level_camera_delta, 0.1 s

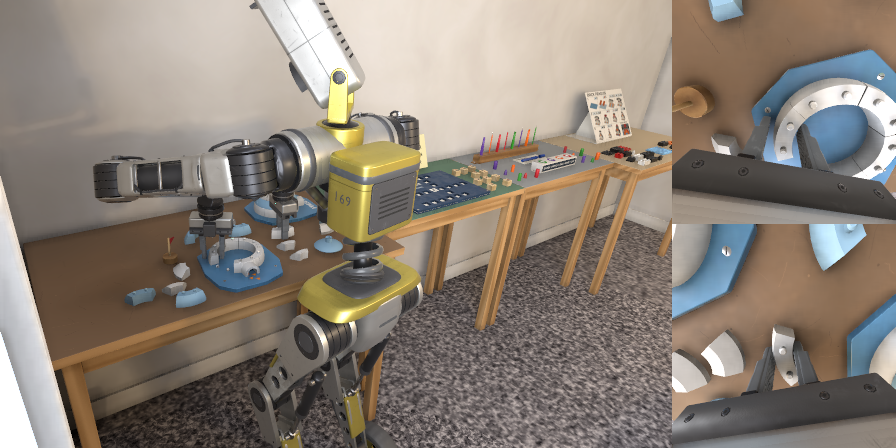R -132 688 1329, 0 100 -1, -47 1 88, 25. L -309 674 1154, -2 100 1, 100 1 9, 37. Base. Camera 701, 2 44 90, 100 -5 0

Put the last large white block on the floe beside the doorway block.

R500498500500500500494 L498476502500500500500 B500500500
